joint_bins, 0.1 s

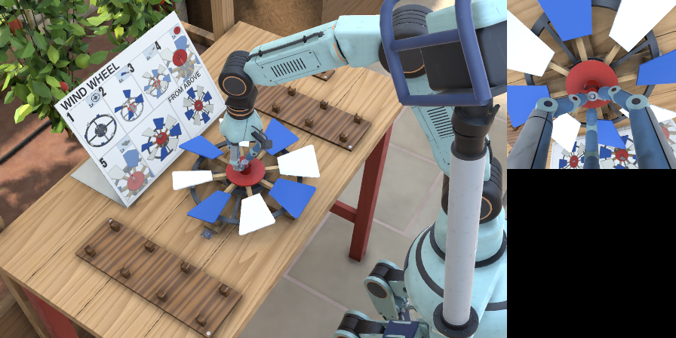R joints -17 13 95 -3 60 -24, 452 141 107, 1 1 -100, 73 68 1, 23, tips 0 -16 145, 23 7 147, -16 10 146. Torso joints 172. Base. Camera -112 916 1157, 37 -54 -75, -84 -55 -2

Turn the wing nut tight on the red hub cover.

127 129 126 127 130 121 119 128 120 128 136 133 128 120 132 127 128 128 128 128
